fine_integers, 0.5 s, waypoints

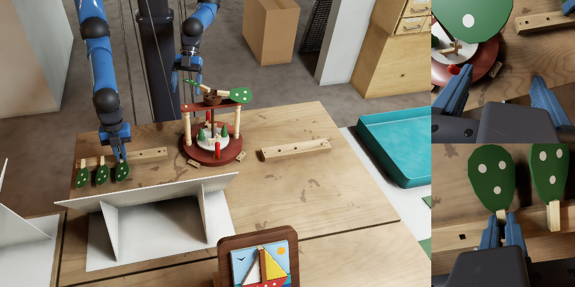R 612 -102 903, 11 1 -99, 12 -99 0, 11. L 412 127 1020, 64 -18 -74, -27 -96 0, 78. Base. Camera 1407 154 1735, -71 6 -71, 8 100 0
61205,-10217,90292,-31253,-1901,-1747,1084,41162,12688,102016,28215,-3825,10796,7814,0,0,0

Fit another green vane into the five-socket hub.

61094,-8331,95543,-31251,-1926,-1753,0,41161,12698,102015,28215,-3825,10797,7814,1,12,1
